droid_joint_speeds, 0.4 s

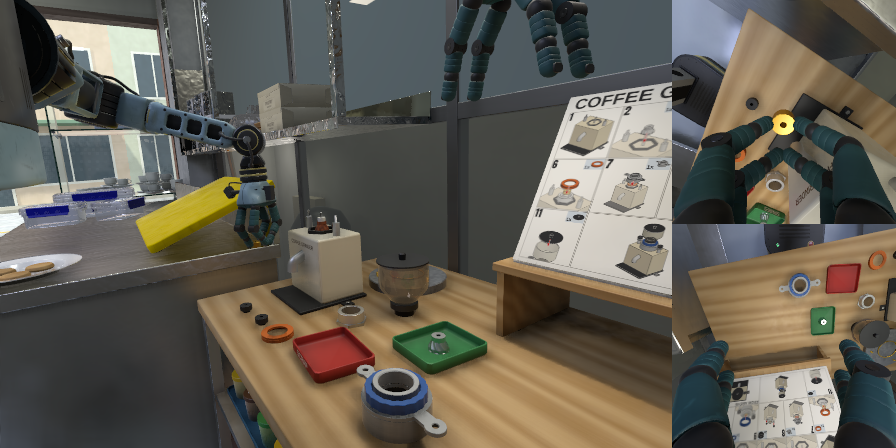R joints 98 12 -74 57 -93 109 136, 564 -78 389, 0 0 -100, 0 100 0, 112, tips 19 -66 131, 19 66 131, -19 66 131, -19 -66 131. L joints 28 90 -46 105 -94 72 54, 390 455 143, 1 -3 -100, 78 62 -1, 18, tips 18 16 130, 19 -18 131, -19 -7 127, -19 5 127. Torso joints 738. Base. Camera 256 -387 324, 35 92 -18, 93 -36 -6

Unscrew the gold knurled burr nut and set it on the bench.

[0.00, 0.00, 0.00, 0.01, 0.00, 0.00, 0.00, 0.00, 0.000, 0.000, 0.000, 0.000, 0.000, 0.000, 0.000, 0.000, 0.000, 0.000, 0.000, 0.000, -0.30, -0.22, -0.25, -0.27, -0.11, -0.48, -1.75, 0.97, 0.000, 0.000, 0.000, 0.000, 0.000, 0.000, 0.000, 0.000, 0.000, 0.000, 0.000, 0.000, 0.000, 0.000, 0.000, 0.000]
